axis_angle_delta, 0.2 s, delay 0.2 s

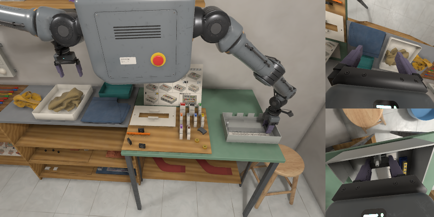R 177 -704 33, -1 -1 -100, -100 10 1, 49. L 310 436 378, 0 0 -100, 0 100 0, 94. Base. Camera -668 -64 926, 77 0 -64, -2 -100 -3

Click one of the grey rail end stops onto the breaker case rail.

right position: 0.1 0.0 0.3; rotation: 0.52 -0.84 -0.16 0.5; gripper: 6.2
left position: 0.0 0.0 0.0
